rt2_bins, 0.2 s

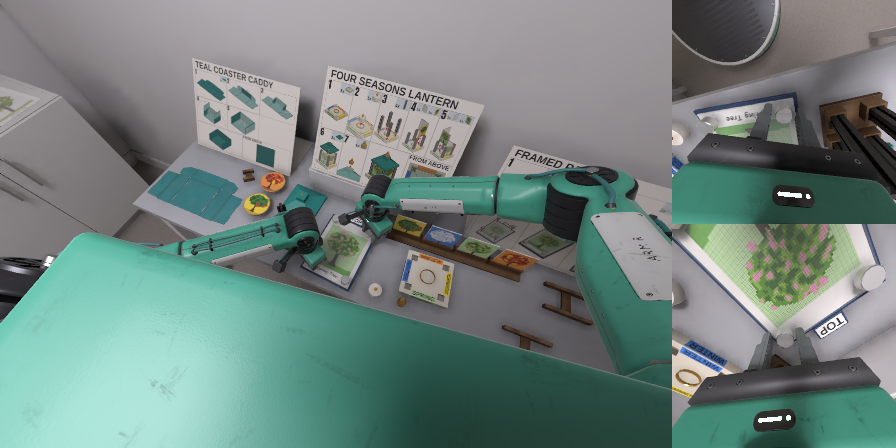R 521 18 38, 0 -1 -100, 67 74 -1, 35. L 385 171 38, 0 0 -100, 55 83 0, 35. Base. Camera 120 19 771, 48 13 -87, 26 -97 0

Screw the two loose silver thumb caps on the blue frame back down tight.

0 127 128 128 128 128 212 175 128 128 128 127 129 212 175 128 128 128
